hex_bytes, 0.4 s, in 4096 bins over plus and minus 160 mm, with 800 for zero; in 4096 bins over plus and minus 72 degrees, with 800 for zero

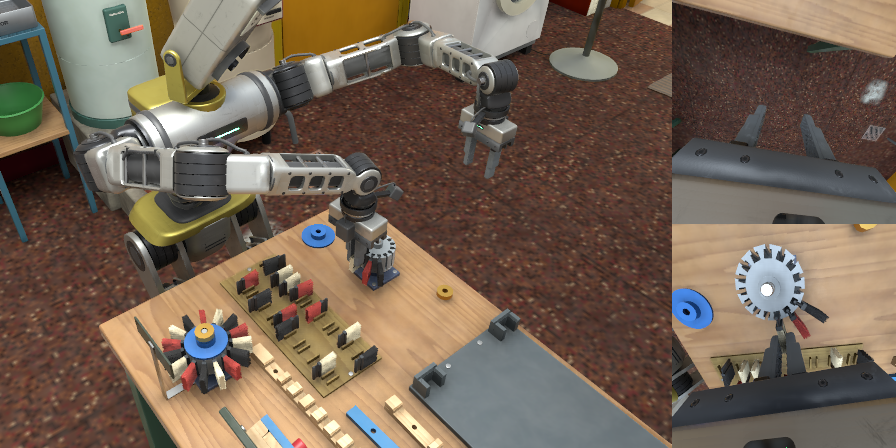R 61 914 920, 0 100 0, 72 0 -70, 8. L 326 824 1113, 0 100 0, -62 0 79, 50. Base. Camera 1010, 2 67 74, 100 -2 0

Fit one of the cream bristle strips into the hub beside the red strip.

7F47FD8AB8007FF806FF38008008008008008008C9800800800
